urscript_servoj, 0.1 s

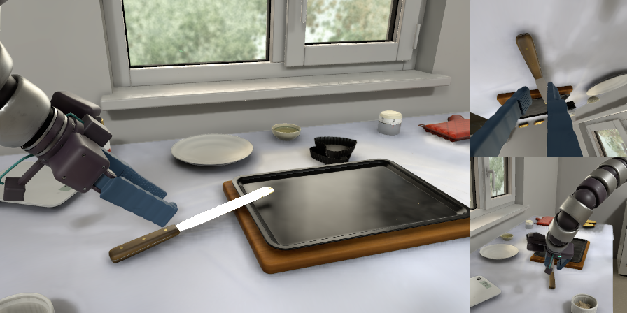R joints -32 28 -26 9 -27 30 145, 429 418 75, 48 -49 -73, 78 62 10, 36. Torso joints 241. Camera -72 229 370, 91 11 -39, 12 -99 -1
servoj([-0.5640, 0.4836, -0.4604, 0.1522, -0.4695, 0.5185, 2.5246])
rq_move(176)
set_torso([0.241])

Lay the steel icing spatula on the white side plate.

servoj([-0.5632, 0.4840, -0.4603, 0.1534, -0.4702, 0.5168, 2.5268])
